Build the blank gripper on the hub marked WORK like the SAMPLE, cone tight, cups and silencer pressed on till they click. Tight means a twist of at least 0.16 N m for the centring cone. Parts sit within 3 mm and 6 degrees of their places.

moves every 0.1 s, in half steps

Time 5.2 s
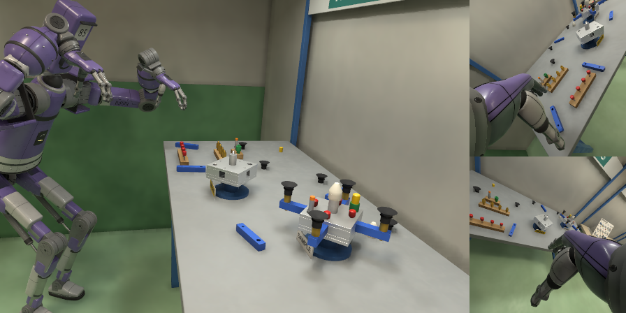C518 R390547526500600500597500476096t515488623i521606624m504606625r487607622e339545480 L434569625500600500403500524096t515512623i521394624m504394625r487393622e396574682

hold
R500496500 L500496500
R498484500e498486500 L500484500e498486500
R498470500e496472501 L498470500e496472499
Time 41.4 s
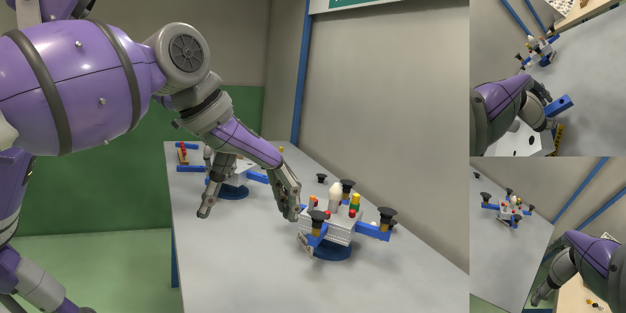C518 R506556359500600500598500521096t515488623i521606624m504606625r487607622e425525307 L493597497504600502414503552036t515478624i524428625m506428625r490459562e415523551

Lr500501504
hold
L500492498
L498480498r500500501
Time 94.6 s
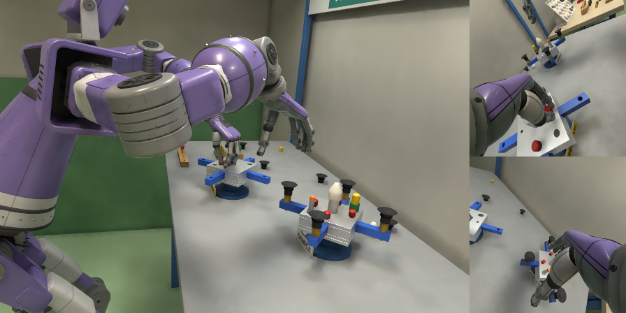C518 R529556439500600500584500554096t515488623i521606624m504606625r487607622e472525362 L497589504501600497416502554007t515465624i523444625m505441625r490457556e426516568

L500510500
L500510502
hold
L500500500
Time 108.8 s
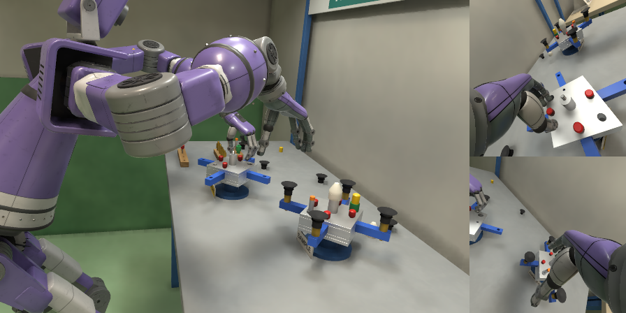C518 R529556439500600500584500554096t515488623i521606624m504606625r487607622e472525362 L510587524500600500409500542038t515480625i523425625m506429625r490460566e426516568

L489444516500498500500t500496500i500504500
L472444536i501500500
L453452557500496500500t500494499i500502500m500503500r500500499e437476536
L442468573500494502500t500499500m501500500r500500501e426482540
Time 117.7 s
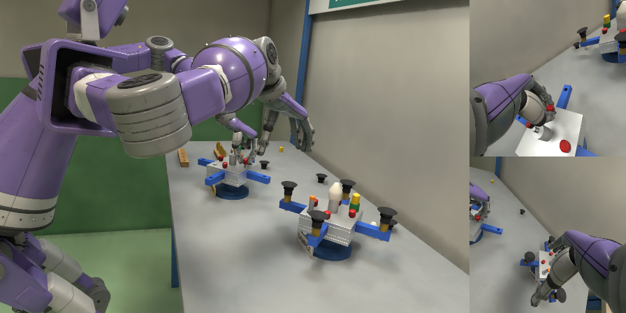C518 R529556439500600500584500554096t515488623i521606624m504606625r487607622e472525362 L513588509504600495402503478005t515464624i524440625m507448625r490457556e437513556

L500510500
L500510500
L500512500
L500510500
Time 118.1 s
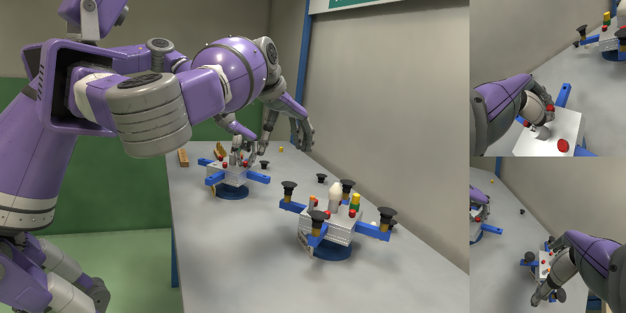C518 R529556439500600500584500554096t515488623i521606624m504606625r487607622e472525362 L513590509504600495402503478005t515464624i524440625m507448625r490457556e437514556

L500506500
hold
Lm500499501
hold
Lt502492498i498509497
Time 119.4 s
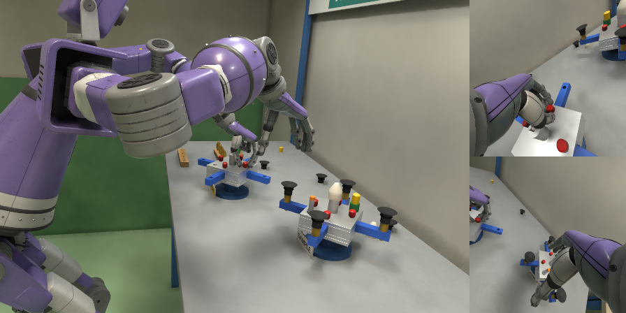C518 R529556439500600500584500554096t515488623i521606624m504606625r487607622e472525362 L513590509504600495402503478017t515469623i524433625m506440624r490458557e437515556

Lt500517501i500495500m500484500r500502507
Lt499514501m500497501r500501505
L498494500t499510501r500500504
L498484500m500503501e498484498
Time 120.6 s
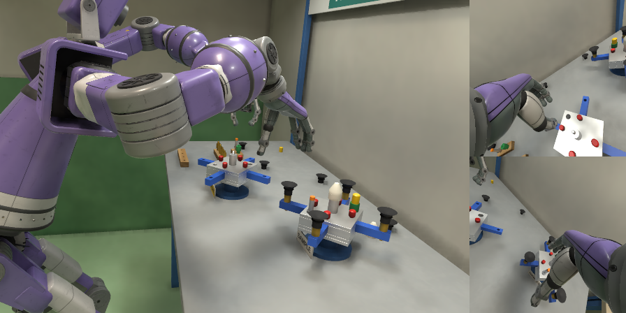C518 R529556439500600500584500554096t515488623i521606624m504606625r487607622e472525362 L511559519504600496402503479035t515478624i524428625m506429626r490460566e424497563

L476470606502502502500e437502548
L477490610502502502500e441516547
L477506610502502502500e445524544
L477520608502502502500e446528540
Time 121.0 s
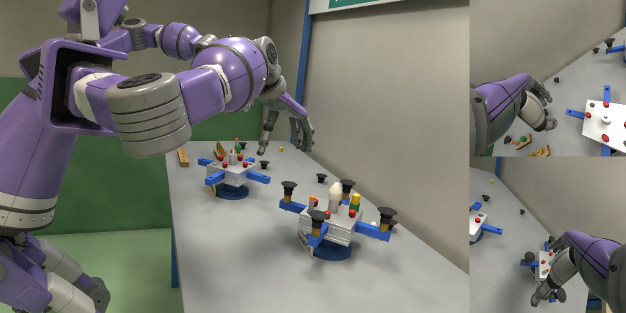C518 R529556439500600500584500554096t515488623i521606624m504606625r487607622e472525362 L505554544503600497402502481035t515478624i524428625m506429626r490460566e411499573

L477532608502502502500e453532535
L477542608e455538532
L478546604500502502500e464540527
L478552602502504502500e465538522
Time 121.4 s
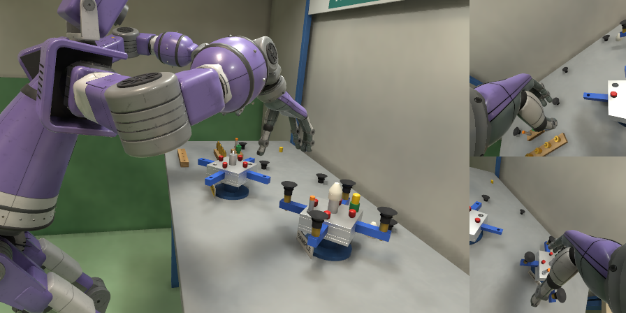C518 R529556439500600500584500554096t515488623i521606624m504606625r487607622e472525362 L500562567502600498402501482035t515478624i524428625m506429626r490460566e402507579

L479560597e477540518
L480560593e480540516
L480568591502502502500e484542511
L481572585
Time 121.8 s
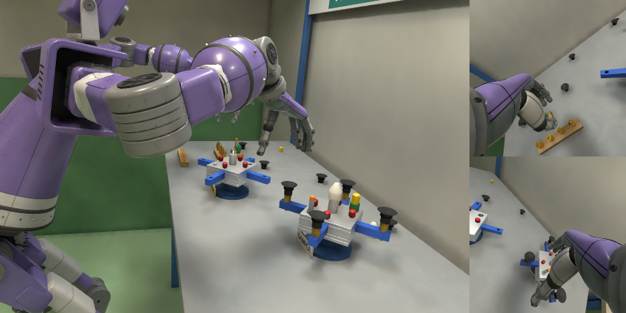C518 R529556439500600500584500554096t515488623i521606624m504606625r487607622e472525362 L496575587501600499401500485035t515478624i524428625m506429626r490460566e397516583

L482580580
L484586572502502500500
L488588557
L492588536
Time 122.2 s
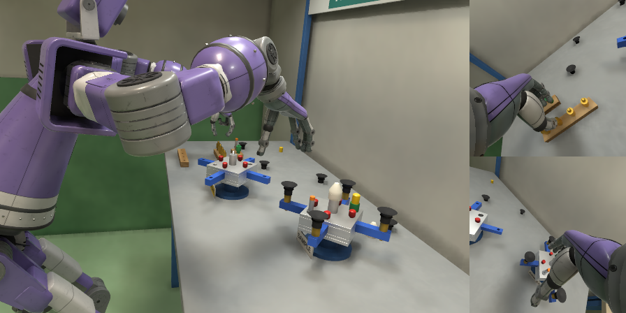C518 R529556439500600500584500554096t515488623i521606624m504606625r487607622e472524362 L492593602500600499401500486035t515478624i524428625m506429626r490460566e398527584

L497574517e513530496
L501552504e516520497
L500536502
L500524500
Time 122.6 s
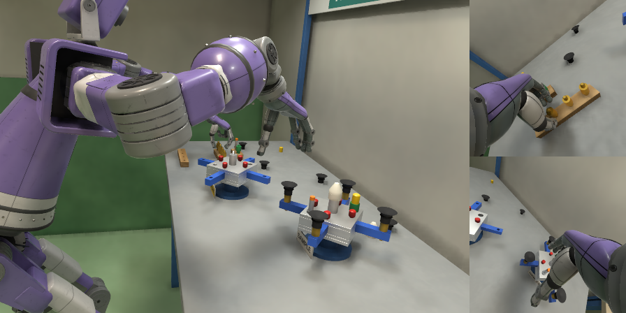C518 R529556439500600500584500554096t515488623i521606624m504606625r487607622e472525362 L492605604500600500401500486035t515478624i524428625m506429626r490460566e400533583

L500512500
hold
hold
L500500500t500497500i500503501m500504500
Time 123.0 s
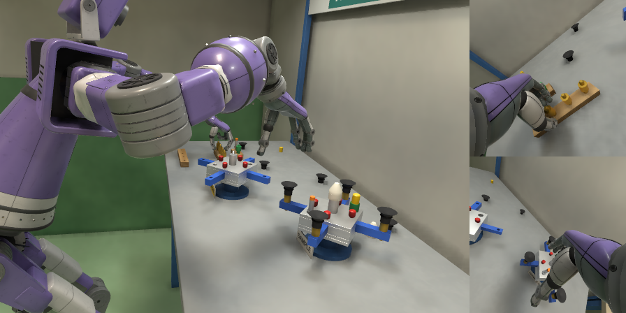C518 R529556439500600500584500554096t515488623i521606624m504606625r487607622e472525362 L492607604500600500401500486035t515478624i524428625m506429626r490460566e401534583

Lt500496500i500504501m500505500
Lt500496500i500505500m500506500
Lt500495500i500507500m500506500
Lt500496500i500506500m500506500
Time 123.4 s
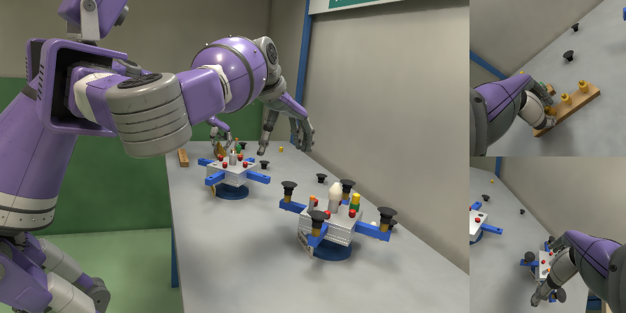C518 R529556439500600500584500554096t515488623i521606624m504606625r487607622e472525362 L492607604500600500401500486022t515473624i524435626m506436626r490460566e401534583

Lt500495500i499506500m500506500
Lt500496500i499507500m500506500
Lt500496500i500506500m500506500
Lt500500499i500507500m500506500
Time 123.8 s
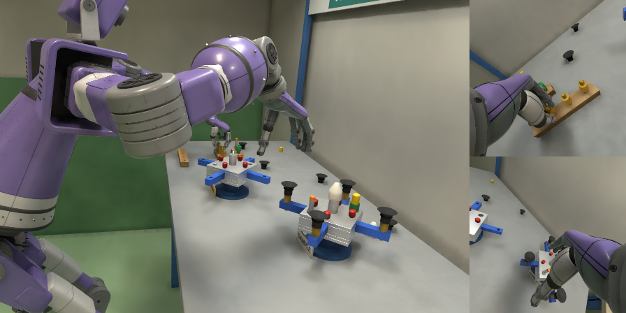C518 R529556439500600500584500554096t515488623i521606624m504606625r487607622e472525362 L492607604501600500401501486012t515470625i524442626m506443626r490460566e401534583

Lt500495499i500503499m500502499
Lt501489497i499504498m500503497r500500498
Lt502483495i498505497m499505496r500500497
Li498506497r500500497
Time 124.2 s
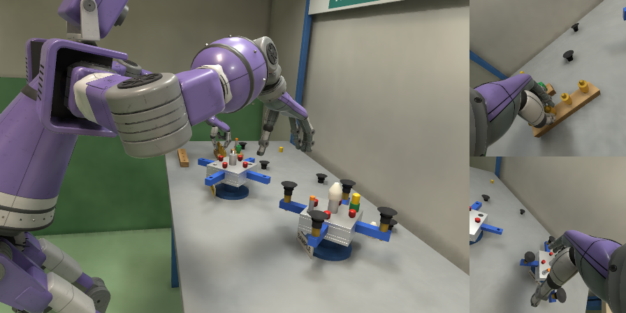C518 R529556439500600500584500554096t515488623i521606624m504606625r487607622e472525362 L492607604500600500401500486010t515468624i524442626m506443625r490460563e401534583

L500500500i498508497m499507497r500500497
L500498500i499509497r500500497
L500488500t501486496r500500497
L500474500r500500497
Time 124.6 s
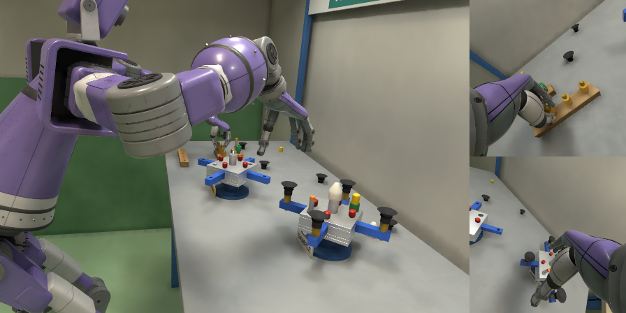C518 R529556439500600500584500554096t515488623i521606624m504606625r487607622e472525362 L492606604500600500401500486010t515468624i524442626m506444625r490460560e400533583

L502454498
L503436493r500499498
L509420480
L516412465e500450500
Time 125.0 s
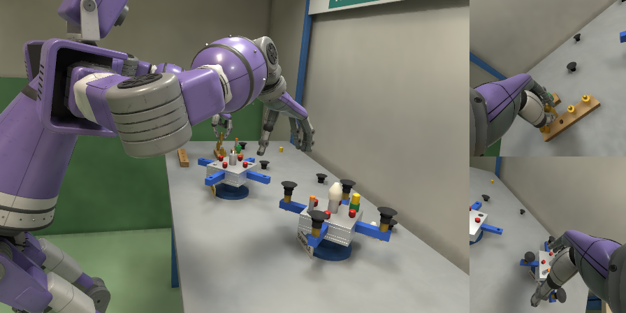C518 R529556439500600500584500554096t515488623i521606624m504606625r487607622e472525362 L493591602501600500401501486009t515467624i525442626m506444625r490459557e398527584

L524416443498502502500r500499499e509446494
L532430427
L536446416498502502500
L539458412i497509497m500505498r500499499
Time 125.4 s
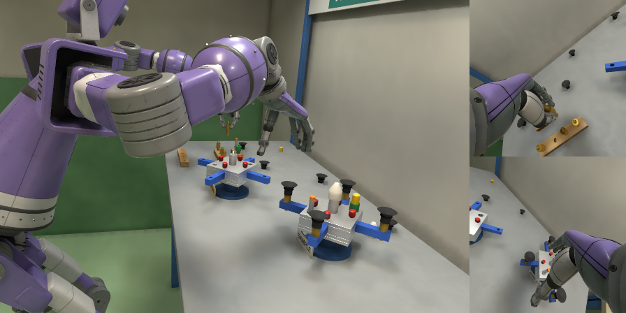C518 R529556439500600500584500554096t515488623i521606624m504606625r487607622e472525362 L500577586499600499401499487009t515467624i525442626m506444625r490458557e401518582

L542466405498504500500e539468481
L542476405
L543486401498504500500
L543494403
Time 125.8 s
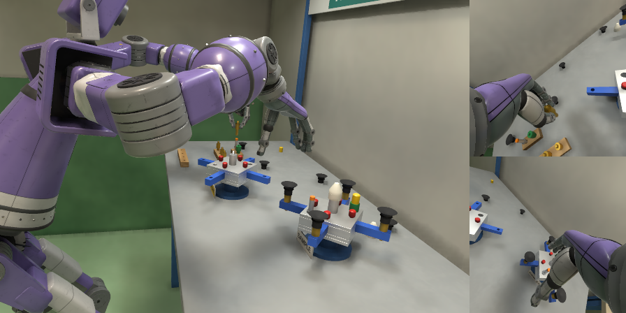C518 R529556439500600500584500554096t515488623i521606624m504606625r487607622e472525362 L509573565499600498401499489009t515467624i524442626m506444625r490457556e410512577

L543500401498502500500e555486466
L542508405498502500500e558488461
L541518409500504500500e560496459
L535528421
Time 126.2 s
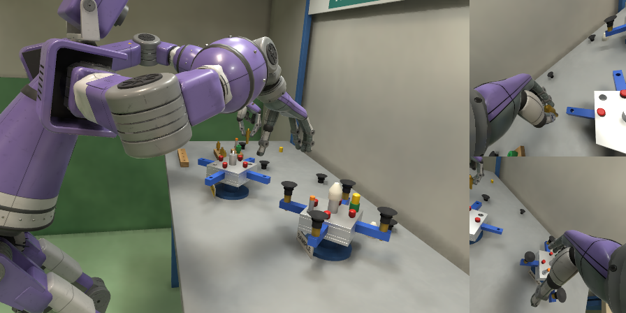C518 R529556439500600500584500554096t515488623i521606624m504606625r487607622e472525362 L518575545498600498400498491009t515467624i524442626m506444625r490457556e423511569

L523536445
L512540467
L505534485
L502522498i498511496
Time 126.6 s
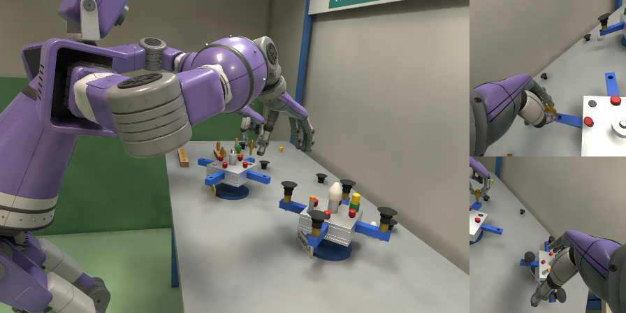C518 R529556439500600500584500554096t515488623i521606624m504606625r487607622e472525362 L520583539499600498400498491009t514467624i524441626m506446625r490457556e429514565

L500512500
hold
hold
Li498512496m501503499
L498500502495500497500
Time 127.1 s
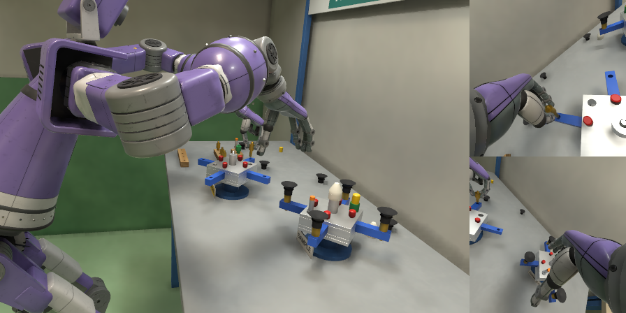C518 R529556439500600500584500554096t515488623i521606624m504606625r487607622e472525362 L520584539499600498400499491009t514467624i524442626m506446625r490457556e429515565

L497498507490500492500
L497502507
L498506502497500496500
L500510500
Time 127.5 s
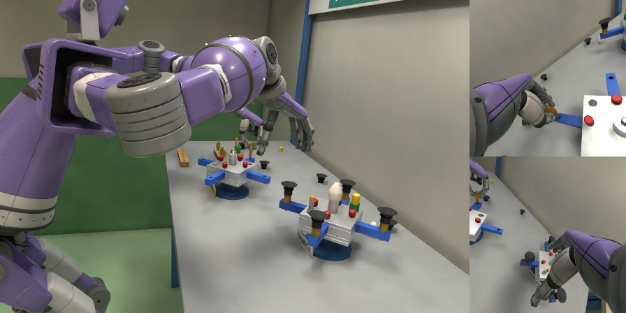C518 R529556439500600500584500554096t515488623i521606624m504606625r487607622e472525362 L520584540503600494400502491009t514467624i525442626m507445625r490457556e427517568

L500510500
L500510500
L500510500
L500512500
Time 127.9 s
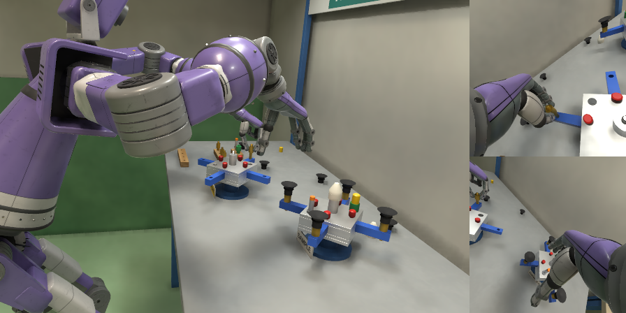C518 R529556439500600500584500554096t515488623i521606624m504606625r487607622e472525362 L520586540503600493400503491009t514467624i525442626m507445625r490457556e427518568

L500512500e504500497
L500510500t503486496i497512495m499503499
L500508498
L500510498
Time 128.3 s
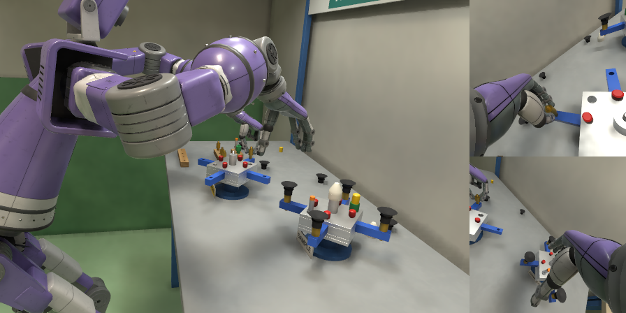C518 R529556439500600500584500554096t515488623i521606624m504606625r487607622e472525362 L520589540503600493400503491008t514467624i524442626m506446625r490457556e427518568

L500512500
L500510500
L500510500
L498510500
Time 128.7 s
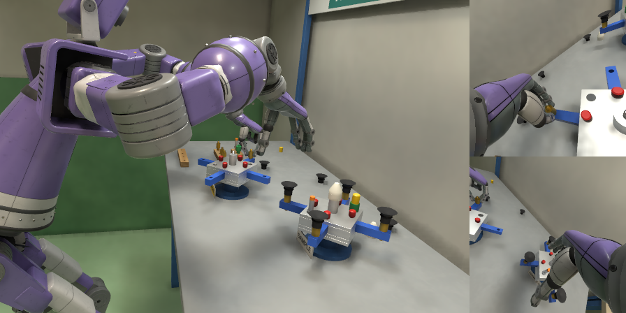C518 R529556439500600500584500554096t515488623i521606624m504606625r487607622e472525362 L520591540503600493400503491008t514467624i524442626m506446625r490457556e428520567

L498510500
L500506500
Lt504487496m501501499
L500502500t504490498i498509497m501500500
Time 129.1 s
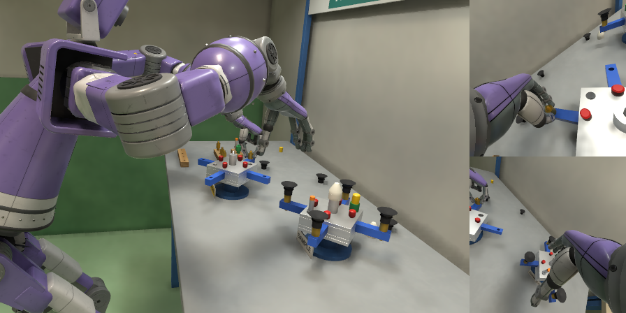C518 R529556439500600500584500554096t515488623i521606624m504606625r487607622e472525362 L520592540503600493400503491008t514467624i524442626m506446625r490457556e428520567

hold
Lt503491498i498508497
Lt501496499i499504499
Lt499500500i500501500
Lt500501500i500499500m500499500
Lt500502500i500499500m500498500
